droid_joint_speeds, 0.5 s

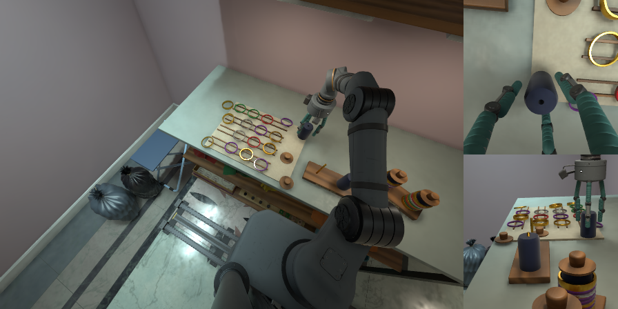R joints 16 -38 63 57 -20 70 -45, 668 134 66, 0 0 -100, -73 68 0, 72. Torso joints 772. Base. Camera -2 201 788, 43 24 -87, 49 -87 0

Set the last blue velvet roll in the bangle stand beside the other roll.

[0.00, 0.00, 0.00, 0.00, 0.00, 0.00, 0.00, 0.61, 0.000, 0.000, 0.000, 0.000]
